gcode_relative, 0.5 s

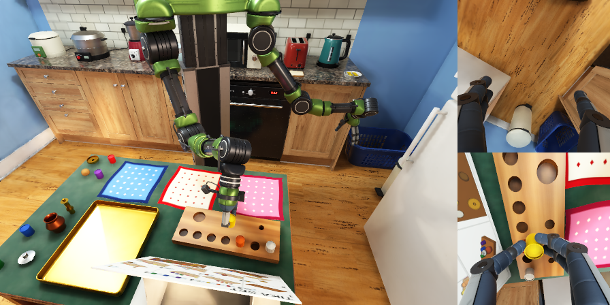R 662 -128 915, -1 0 -100, -86 52 1, 18, tips 0 -20 145, 12 10 145, -12 20 147. L 253 740 772, 0 0 -100, -100 0 0, 126, tips 0 75 145, 12 -74 147, -12 -74 147. Base. Camera 1066 -264 1534, -74 25 -63, 32 95 0

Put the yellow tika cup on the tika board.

T1 G91 G1 X54.1 Y47.2 Z-16.7 A0.2 B0.3 C3.2 S3.1
T1 M100 (index) 0.0 1.7 1.7
T1 M100 (middle) 0.0 -0.9 -0.1
T2 G91 G1 X0.1 Y0.3 Z-0.3
